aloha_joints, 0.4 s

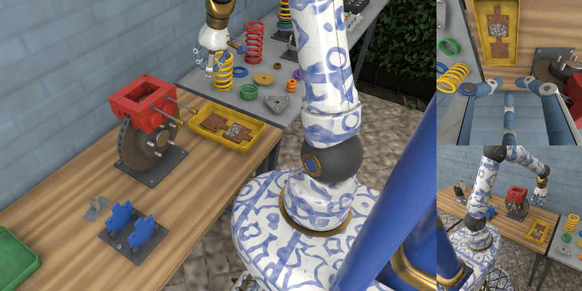R joints 23 19 -7 102 10 49 -96, 499 -213 263, 21 -1 -98, 48 87 10, 26, tips 0 -21 147, 18 10 146, -18 10 147. Torso joints 534. Base. Camera -11 470 780, 41 -58 -70, -83 -56 -2
[0.399, 0.328, -0.123, 1.777, 0.183, 0.856, -1.676, 0.18, 0.000, -0.021, 0.147, 0.018, 0.010, 0.146, -0.018, 0.010, 0.147, 0.534, 0.000, 0.000, 0.000]

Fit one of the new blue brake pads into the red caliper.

[0.203, 0.191, -0.083, 1.763, 0.055, 1.062, -1.362, 0.18, 0.000, -0.021, 0.147, 0.018, 0.011, 0.147, -0.018, 0.010, 0.147, 0.534, 0.000, 0.000, 0.000]
